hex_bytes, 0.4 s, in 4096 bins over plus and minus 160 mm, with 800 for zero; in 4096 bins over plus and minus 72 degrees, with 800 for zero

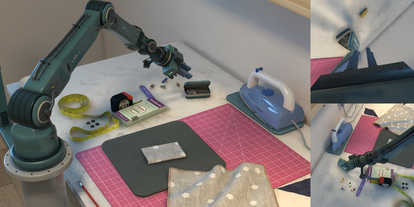R 99 876 1691, 66 65 38, -9 -43 90, 24. Camera 968, -1 51 86, 100 2 0

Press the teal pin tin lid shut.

7DA74A9078547FE7ACC7F
